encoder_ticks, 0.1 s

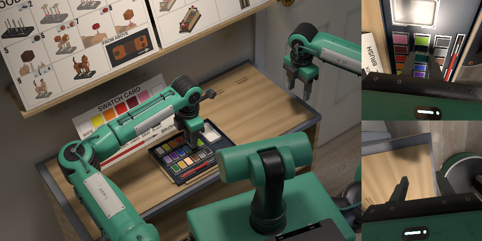R joints 112 57 -101 97 -77 97 -66, 587 -360 120, -1 0 -100, -97 -26 1, 60. L joints 94 19 -85 93 94 -96 -7, 577 14 54, -1 0 -100, -99 -16 0, 29. Torso joints 439. Base. Camera -605 333 1331, 70 -17 -70, -32 -95 -8
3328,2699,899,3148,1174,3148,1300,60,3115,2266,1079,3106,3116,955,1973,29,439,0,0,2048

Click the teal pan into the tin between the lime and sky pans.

3328,2698,899,3148,1174,3148,1300,60,3109,2261,1076,3099,3107,963,2028,18,439,0,0,2048
